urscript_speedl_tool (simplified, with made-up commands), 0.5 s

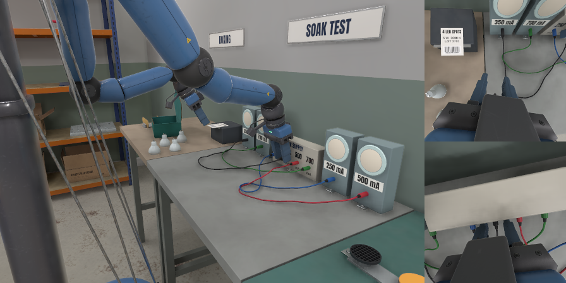R 236 345 934, 26 96 13, 44 0 -90, 35. L -37 258 1131, 47 87 11, 24 0 -97, 35. Base. Camera 392, -1 29 96, 100 2 0

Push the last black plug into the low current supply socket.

right: speedl(in_tool([-0.057, 0.038, -0.145, -0.01, 0.19, 0.00]), a=5)
right: rq_move(160)
left: speedl(in_tool([0.000, 0.000, 0.000, 0.00, 0.00, 0.00]), a=5)
left: rq_move(161)
set_base([0.000, 0.000, 0.000])
